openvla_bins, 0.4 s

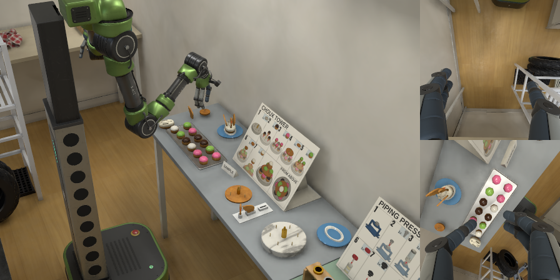R -28 -170 2378, 1 83 55, -42 50 -75, 46, tips 0 -32 145, 12 31 147, -12 31 147. L -634 -476 2899, 1 83 55, -91 23 -33, 126, tips 0 75 145, 12 -74 147, -12 -74 147. Base. Camera 1444, -1 -83 -55

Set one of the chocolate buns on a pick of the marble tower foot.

128 128 128 128 128 128 93 128 128 128 128 128 128 128 128 128 128 128 128 128 128 128 255 128 128 128 128 128 128 128 128 128 136 128 145
